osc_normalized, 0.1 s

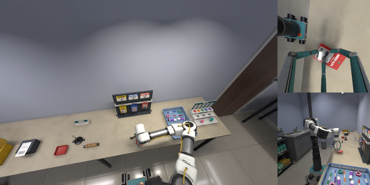R 402 -79 37, 3 1 -100, 94 -33 2, 50, tips 0 -30 199, 29 16 199, -27 15 199. Base. Camera 65 -20 1100, 69 -11 -72, -15 -99 0

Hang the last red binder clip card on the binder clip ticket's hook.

[0.155, -0.011, 0.044, -0.003, -0.132, 0.024, 0.60, 0.000, 0.000, 0.000, 0.000, 0.000, 0.000, 0.000, 0.000, 0.000, 0.000, 0.000, 0.000]
